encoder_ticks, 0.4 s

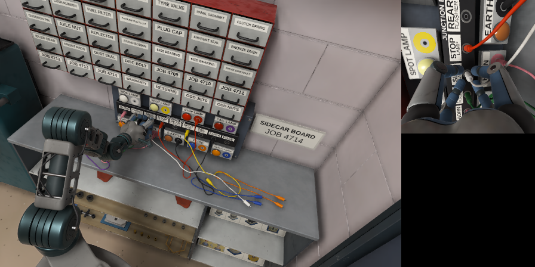R joints -62 49 37 122 31 -53 -107, 712 156 839, 97 -10 -21, -8 70 -71, 33, tips 0 -26 157, 23 0 158, 0 26 157, -22 0 158. Torso joints 439. Base. Camera -58 -232 1644, 70 12 -70, 30 -94 14
1343,2606,2473,3434,2399,1451,832,33,0,-26,157,23,0,158,0,26,157,-22,0,158,439,0,0,2048

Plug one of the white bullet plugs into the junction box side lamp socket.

1272,2671,2445,3519,2452,1405,894,34,0,-26,156,23,0,157,0,27,157,-22,0,157,439,0,0,2048
